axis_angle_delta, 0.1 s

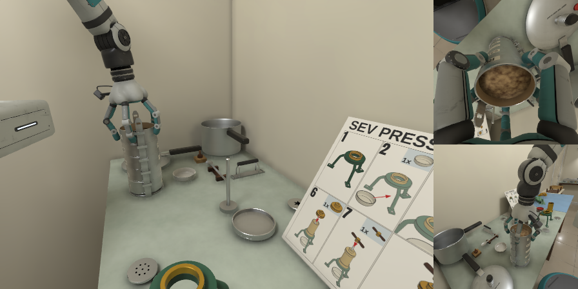R 295 375 194, 11 4 -99, 94 32 12, 102, tips 0 -61 147, 56 -19 147, 35 46 146, -34 47 146, -57 -19 147. Base. Camera 505 -295 373, 3 94 -33, 100 -4 -2

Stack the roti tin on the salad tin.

position: 0.0 0.0 0.4; gripper: 12.2; thumb: 0.0 -0.8 0.0; index: 1.1 -0.3 0.0; middle: 0.7 1.0 0.0; ring: -0.7 1.0 0.0; little: -1.0 -0.3 0.0
